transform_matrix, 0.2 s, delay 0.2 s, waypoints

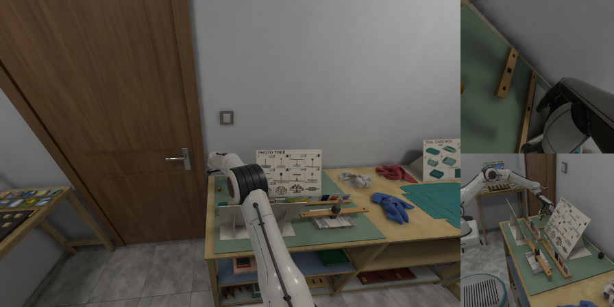R 745 -13 73, -35 -47 -81, 85 -52 -7, 49, tips 21 18 177, 22 114 178, 9 62 105, -14 57 94, -30 55 84. Base. Camera 32 149 775, 84 -8 -53, -9 -100 0
matrix: 0.390 0.850 -0.354 0.745 0.711 -0.523 -0.471 -0.013 -0.585 -0.068 -0.808 0.073; gripper: 0.049; thumb: 0.021 0.018 0.177; index: 0.022 0.114 0.178; middle: 0.009 0.062 0.105; ring: -0.014 0.057 0.094; little: -0.030 0.055 0.084
base: 0.000 0.000 0.000

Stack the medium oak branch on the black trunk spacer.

matrix: 0.394 0.853 -0.342 0.746 0.714 -0.519 -0.471 -0.016 -0.579 -0.059 -0.813 0.063; gripper: 0.050; index: 0.022 0.115 0.178; ring: -0.014 0.057 0.093
base: 0.000 0.001 0.000
